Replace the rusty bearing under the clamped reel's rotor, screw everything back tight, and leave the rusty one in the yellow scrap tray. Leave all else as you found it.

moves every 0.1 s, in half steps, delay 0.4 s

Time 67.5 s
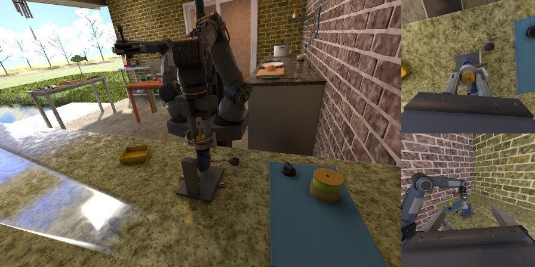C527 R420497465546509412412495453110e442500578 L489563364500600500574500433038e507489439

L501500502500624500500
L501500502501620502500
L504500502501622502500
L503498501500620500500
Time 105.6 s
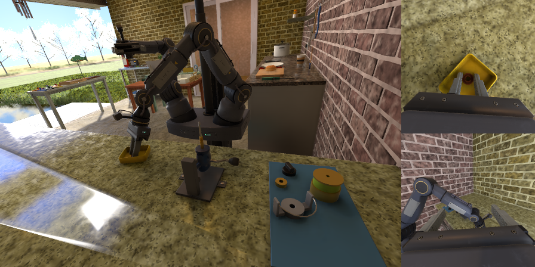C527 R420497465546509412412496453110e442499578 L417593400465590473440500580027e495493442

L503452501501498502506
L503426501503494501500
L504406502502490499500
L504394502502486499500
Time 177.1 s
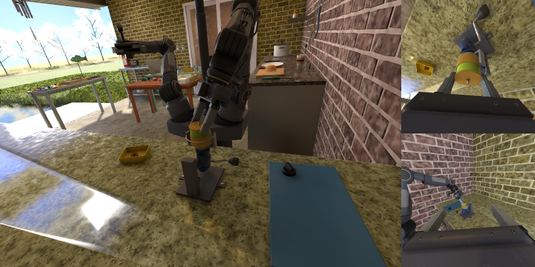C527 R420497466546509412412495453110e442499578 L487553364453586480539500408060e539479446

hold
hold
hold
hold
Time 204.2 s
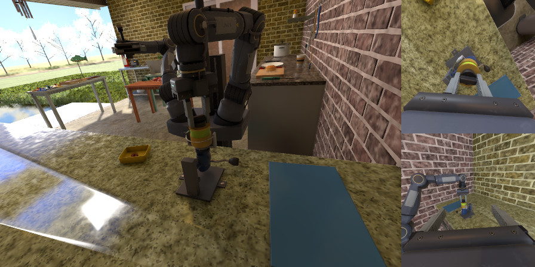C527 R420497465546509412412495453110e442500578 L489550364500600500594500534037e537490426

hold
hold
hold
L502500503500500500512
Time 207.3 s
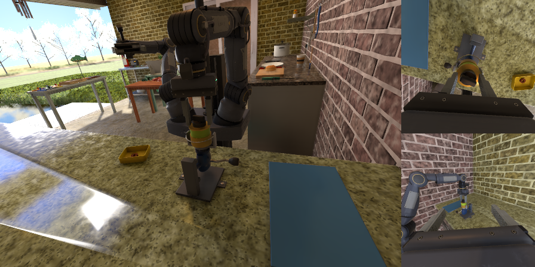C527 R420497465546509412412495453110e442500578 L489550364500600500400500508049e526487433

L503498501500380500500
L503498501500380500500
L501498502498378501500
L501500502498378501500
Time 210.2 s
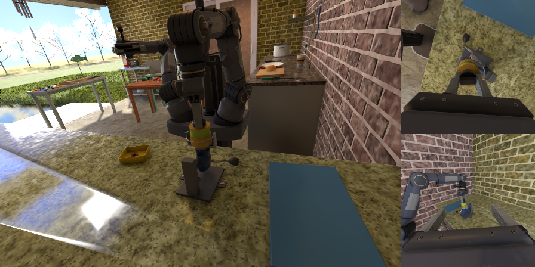C527 R420497465546509412412495453110e442500578 L489550364500600500485500401037e519486436

L501498502500608500500
L501498502500460500500
hold
hold
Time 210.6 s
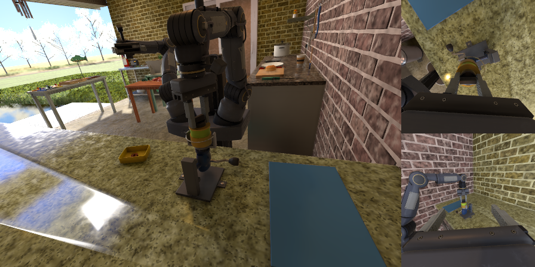C527 R420497465546509412412495453110e442500578 L489550364500600500417500444037e524486434

hold
hold
L503498501500524500500
L503498501500552500500
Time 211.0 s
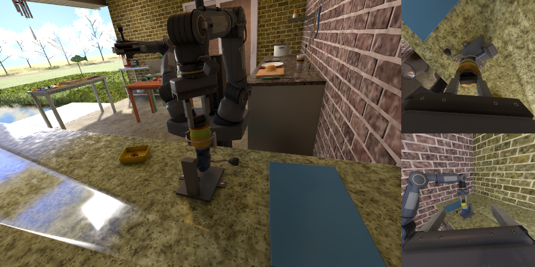C527 R420497465546509412412495453110e442500578 L488550364500600500413500451037e523486434

L503498501500568500500
L503498501500564500500
L503498501500544500500
hold
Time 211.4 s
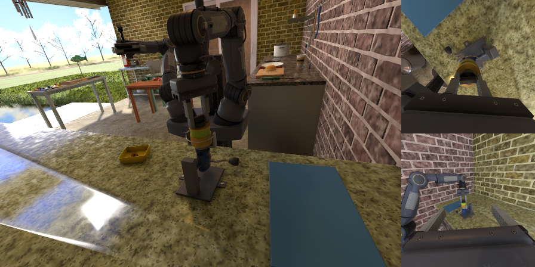C527 R420497465546509412412495453110e442500578 L488550364500600500412500452037e524486434

hold
L502498499500510500517
hold
hold
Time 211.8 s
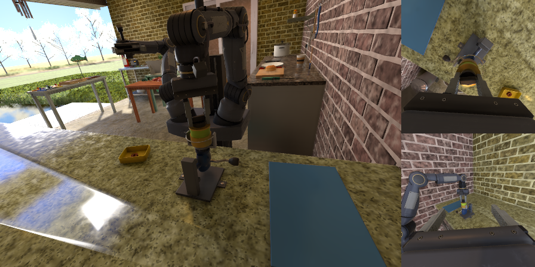C527 R420497465546509412412495453110e442500578 L489550364500600500401500486037e525486433

hold
hold
L502500503500506500500
L502496503
L502482503
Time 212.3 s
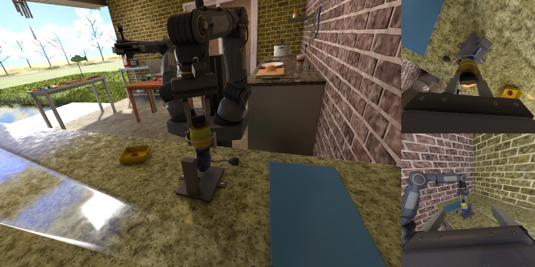C527 R420497465546509412412495453110e442500578 L488550364500600500401500489047e525487433

L502466503498500501516
L505450511497496502500
L509442520491490504500
L516456538486484507500
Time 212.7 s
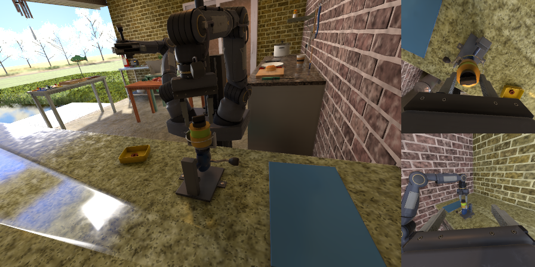C527 R420497465546509412412495453110e442500578 L489549364500600500400500492054e526487433

L522476550481478511500
L526486557479476512500
L525490555478476515500
L525490555478476515500
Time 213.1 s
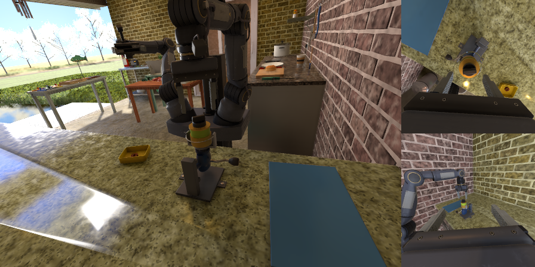C527 R420497465546509412412496453110e442500578 L490539367498600495401498487070e528484437

L525490555480476516500
L524490554482476517500
L521490546484480516500
L517492536487484513500
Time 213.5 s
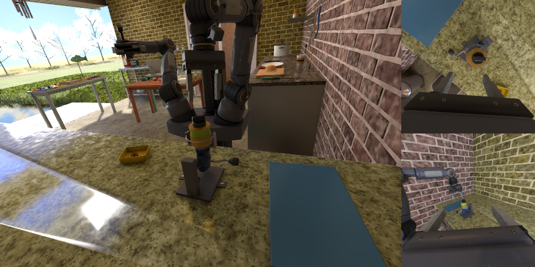C527 R420497465546509412412495453110e442500578 L495537378491597479405485471070e544477452

L511494527491488508500
L505498514
hold
L500500500500500500500
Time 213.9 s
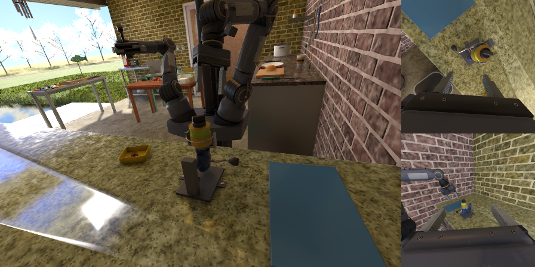C527 R420497466546509412412495453110e442500578 L499535389484592464414469460070e562479464

hold
hold
hold
hold
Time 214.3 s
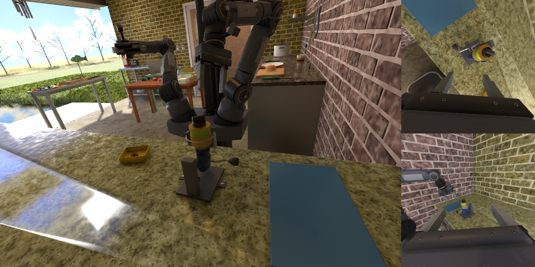C527 R420497466546509412412495453110e442500578 L500534391484590461416466457070e568480467

hold
hold
hold
hold
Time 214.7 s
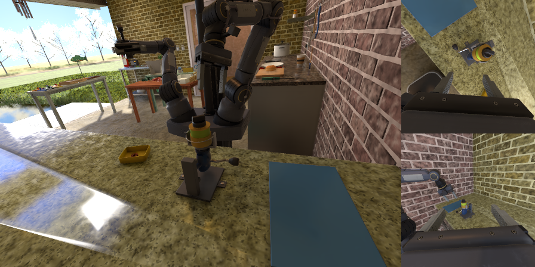C527 R420497466546509412412495453110e442500578 L500534391483590461416466457070e568480467

hold
hold
hold
hold
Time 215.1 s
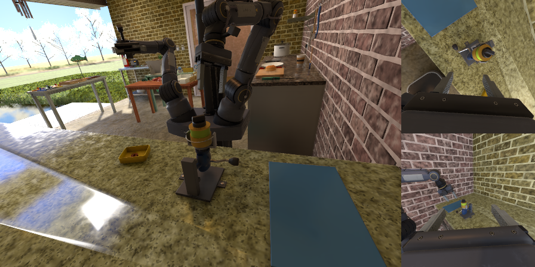C527 R420497466546509412412495453110e442500578 L500534391484590461416466457070e568480467

done
